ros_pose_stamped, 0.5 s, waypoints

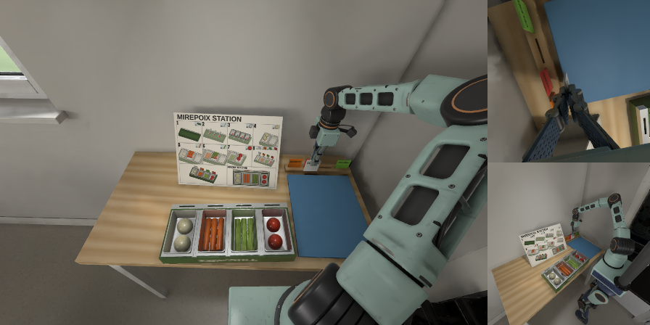R 556 -153 978, 1 1 -100, -100 2 -1, 3. Base. Camera -1 134 1580, 67 -1 -74, -1 -100 0
pose: {position: {x: 0.5562, y: -0.1527, z: 0.9775}, orientation: {x: -0.699, y: 0.716, z: 0.001, w: 0.007}}
gripper: {position: 0.0026}
base: {forward: 0.0000, left: 0.0000, turn_left: 0.000}

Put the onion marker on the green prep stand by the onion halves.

pose: {position: {x: 0.4668, y: 0.0275, z: 1.0016}, orientation: {x: -0.703, y: 0.710, z: 0.026, w: 0.024}}
gripper: {position: 0.0000}
